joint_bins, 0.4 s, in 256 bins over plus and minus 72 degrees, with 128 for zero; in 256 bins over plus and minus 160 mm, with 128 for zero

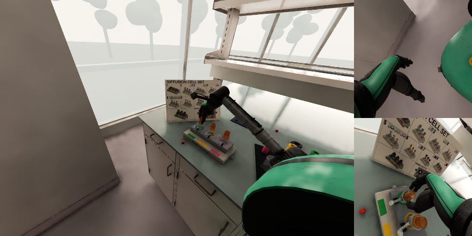R joints 22 59 2 100 39 -83 42, 519 -489 975, 4 5 -100, 81 -58 1, 35, tips 14 22 124, 24 72 126, 6 72 125, -10 41 60, -22 40 55. L joints -25 9 0 60 3 0 -4, 131 312 419, -13 16 -98, -99 7 14, 96, tips 15 12 123, 21 -106 124, 4 -106 125, -13 -107 122, -28 -104 102. Torso joints 269. Base. Head -32 28. Camera 122 -48 1343, 70 -47 -54, -53 -85 5

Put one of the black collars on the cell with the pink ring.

133 129 127 128 130 123 127 92 128 128 128 128 128 128 129 128 128 128 129 131 128 128 129 128 128 128 128 128 128 128 255 128 128 128 128 128 128 128 128 128 128 128 128 128 128 128 128 128 128 128 128 128
